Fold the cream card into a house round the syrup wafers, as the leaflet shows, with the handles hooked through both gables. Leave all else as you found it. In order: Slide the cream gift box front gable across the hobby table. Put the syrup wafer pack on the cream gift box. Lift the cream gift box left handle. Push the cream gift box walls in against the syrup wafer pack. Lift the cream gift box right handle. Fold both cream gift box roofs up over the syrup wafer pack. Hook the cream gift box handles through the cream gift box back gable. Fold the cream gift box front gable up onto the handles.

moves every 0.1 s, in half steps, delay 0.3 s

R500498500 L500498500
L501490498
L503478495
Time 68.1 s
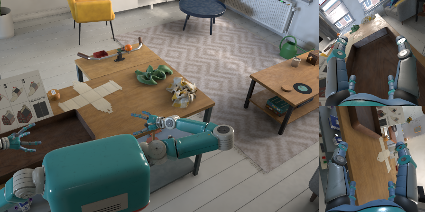C540 R490797568418543539529473592126t500427623i572500623m500572623r428500623e590755505 L353803539576528558565473429126t500573623i573500623m500427623r427500623e325826447

L502456491
L503436489
L504420484
L506412484
L505408482
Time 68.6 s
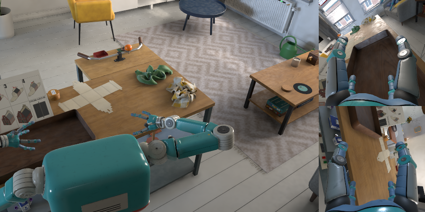C540 R490797568418543539529473592126t500427623i572500623m500572623r428500623e590755505 L353795537576528559565473429126t500573623i573500623m500427623r427500623e322823449

L503410482
L505408482
L506410484
L506408484
L506408484
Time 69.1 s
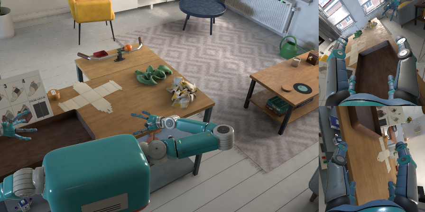C540 R490797568418543539529473592126t500427623i572500623m500572623r428500623e590755505 L355770532576529558565473429126t500573623i573500623m500427623r427500623e313810454

L504414484
L504418484
L504434486
L503454491
L501474496
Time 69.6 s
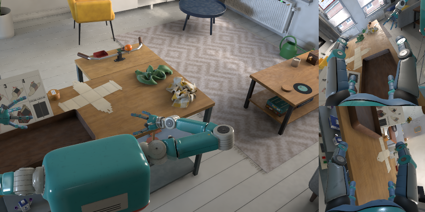C540 R490797568418543539529473592126t500427623i572500623m500572623r428500623e589755505 L356747528576529558565473429126t500573623i573500623m500427623r427500623e307793460

L499488498
hold
hold
hold
hold
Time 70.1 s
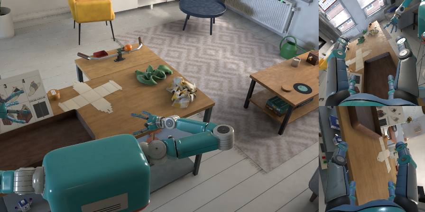C540 R490797568418543539529473592126t500427623i572500623m500572623r428500623e589755505 L356740527576528558565473429126t500573623i573500623m500427623r427500623e306788462

hold
L502496499
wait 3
B499500497
B495500489
B491500477
R505496494 B486500465
B482499455
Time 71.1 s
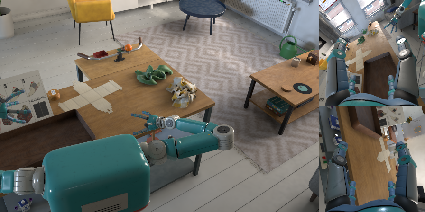C540 R491797567419543539530473592126t500427623i572500623m500572623r428500623e590755503 L357740527577528558564473428126t500573623i573500623m500427623r427500623e306788462

L502498499 B478498445
R500498500 B475498434
L502498499 B472498421
R501496498 B470497411
R502498499 B468497402
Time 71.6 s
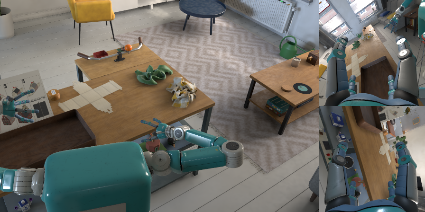C540 R506797552424543549541473587126t500427623i572500623m500572623r428500623e595755481 L368740529583528548555473421126t500573623i573500623m500427623r427500623e308788470

L500498500 B467496394
B468495392
B469494393
B470494394
B472493398
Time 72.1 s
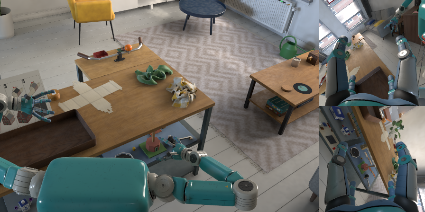C540 R529797519438543566561473575126t500427623i572500623m500572623r428500623e598756429 L389740530592528526534473410126t500573623i573500623m500427623r427500623e317788486

B475492406
B477491412
B480491420
B484489431
B488489443
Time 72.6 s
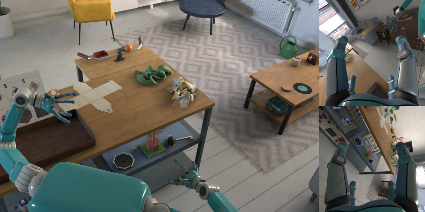C540 R545797482457543579578473557126t500427623i572500623m500572623r428500623e588756376 L413740528596528502510473404126t500573623i573500623m500427623r427500623e331788505

R499498502 L498498501 B492488459
B497487475
B508487482
B521486483
R502500506 L504500505 B535488489
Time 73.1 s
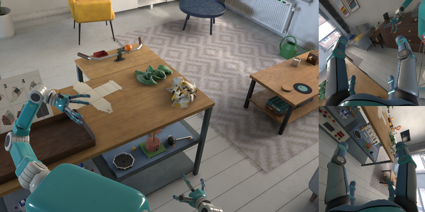C540 R551797460471543585586473543126t500427623i572500623m500572623r428500623e575755346 L428740527595528486494473404126t500573623i573500623m500427623r427500623e346788519

L497500505 B545489489
B553489482
B557490478
R504500499 L504498499 B557490477
B552490481
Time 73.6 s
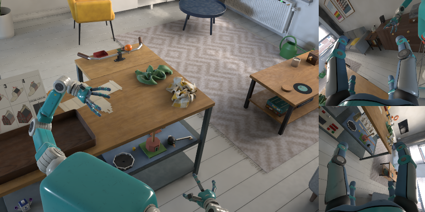C540 R564797464481543588591473532126t500427623i572500623m500572623r428500623e575755346 L450740545593528475483473405126t500573623i573500623m500427623r427500623e365788542

R498496499 L498496499 B545489488
B534489497
B519488506
hold
hold
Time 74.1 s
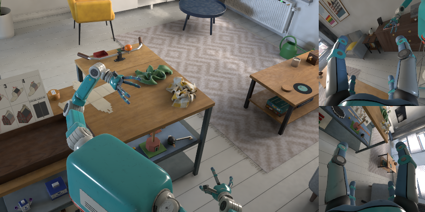C540 R584797473494543590595473519126t500427623i572500623m500572623r428500623e577755354 L483740569588528462469473409126t500573623i573500623m500427623r427500623e399788580

hold
L502500501
hold
hold
hold
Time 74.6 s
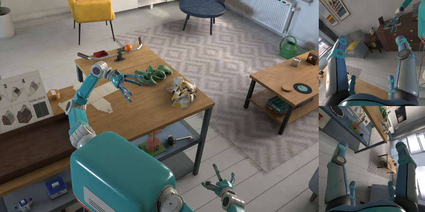C540 R586797477492543590594473521126t500427623i572500623m500572623r428500623e581755359 L483740572589528464471473408126t500573623i573500623m500427623r427500623e401788583

hold
B500500500
Li502500499r498500499
Li509500496r491500496
Li514500492r486500492
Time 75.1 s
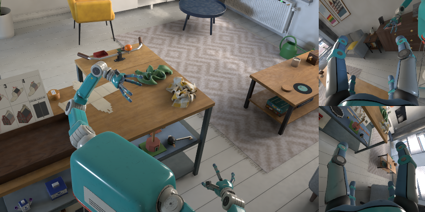C540 R586797477492543590594473521126t500427623i572500623m500572623r428500623e582755360 L483740572589528464471473408126t500573623i573500623m500427623r427500623e401788583

Li515500491r485500491
R502498499 Li513500491r487500491
Li511500492r489500492
hold
hold
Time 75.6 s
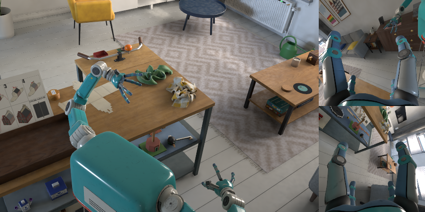C540 R586797477492543590594473521126t500427623i572500623m500572623r428500623e582755360 L483740572589528464471473408126t500573623i587500615m500427623r413500615e401788583

L497504505495498506500t500498500m500502500
L493512511489494514500t500490500i501500499m500510500r499500499
L487522519482490524500t500488500m500512500
L481532527476486530500t500489500m500511500
L478536532471482536500t500492500m500511500
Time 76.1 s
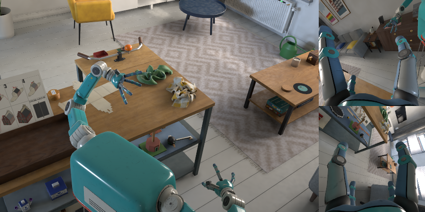C540 R586797477492543590594473521126t500427623i572500623m500572623r428500623e582755360 L482741572588530464473470408126t500571623i595500609m500429623r405500609e400788583

L476538532470480538500t500494500m500511500
L474540533470478540500t500495500m500511500
L475540535472476540500t500495500m500511500
L477540534474472539500t500494500m500511497
L476540532474470539500t500492499m500512493
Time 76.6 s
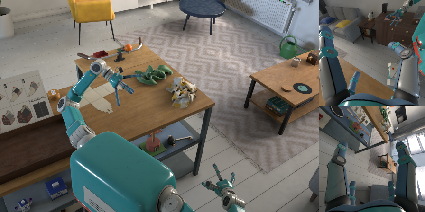C540 R586797477492543590594473521126t500427623i572500623m500572623r428500623e582755360 L477751580581549468501444417094t500555624i596500608m500448624r404500608e392782580

L476540532475470537500t500492500m500512490
L477540534477468536500t500492498m500511491
L475542535480466537500t500492495m500504495
L476538532481464535500t500490492m500504497
R498498501 L474540533483462534500t500488490
